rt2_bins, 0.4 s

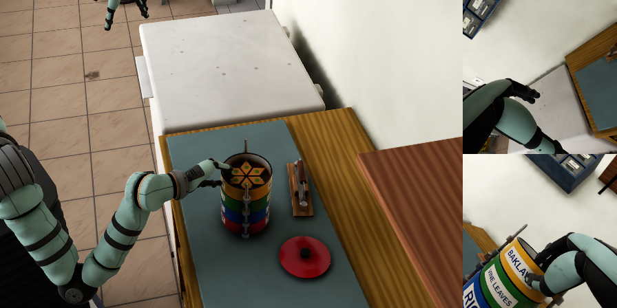R 476 -426 174, 64 -8 -77, 76 -9 64, 9, tips 15 30 103, 18 52 104, 2 52 103. L 459 -67 426, 0 0 -100, -100 0 0, 81, tips 13 10 103, 18 -89 104, 3 -90 105. Base. Camera -45 -1180 1141, 42 58 -69, 81 -59 0

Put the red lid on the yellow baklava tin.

0 128 128 132 128 128 128 142 127 121 128 128 134 129 128 133 129 128 128 128 128 128 128 0 128 128 128 128 128 128 128 128 128 128 128 128
